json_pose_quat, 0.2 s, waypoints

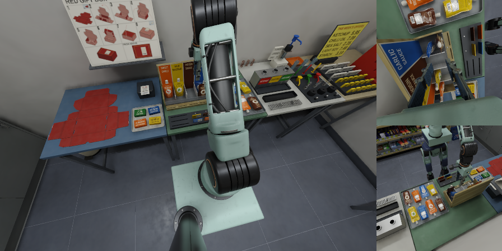R 640 -70 227, 1 0 -100, -100 -1 -1, 42. Base. Camera -15 121 757, 49 -10 -87, -20 -98 0
{"arm": {"position": [0.640, -0.070, 0.227], "rotation": [0.005, -0.710, 0.704, -0.003], "gripper": 0.042}, "base": [0.000, 0.000, 0.000]}

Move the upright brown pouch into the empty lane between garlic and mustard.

{"arm": {"position": [0.630, -0.111, 0.227], "rotation": [0.002, -0.710, 0.704, 0.000]}}
